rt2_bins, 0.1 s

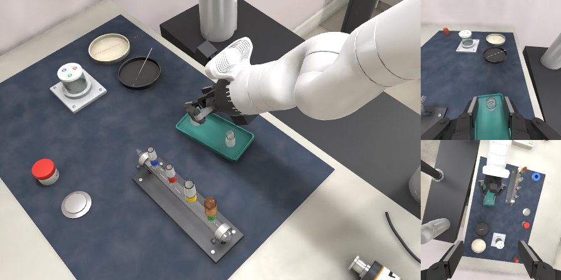R 338 -163 1192, 6 11 -99, 96 27 9, 85. L 330 -54 894, 10 -73 -68, -99 -14 0, 42. Camera 615 344 1451, -35 -46 -82, -77 64 -4

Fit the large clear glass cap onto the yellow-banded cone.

0 128 128 128 128 128 128 0 128 127 127 128 128 128 128
